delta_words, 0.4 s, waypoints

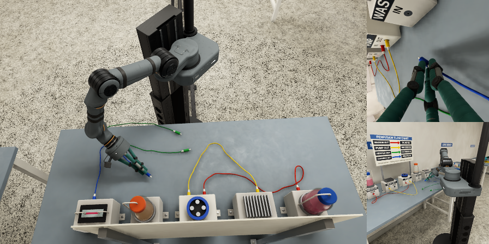R -238 1077 364, 61 67 -42, -78 41 -47, 10. Base. Camera 1122, -4 86 50, 100 5 0

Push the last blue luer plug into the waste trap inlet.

R right 15 up 15 near 36 tipaway 4 cw 27 tipright 6 close 10
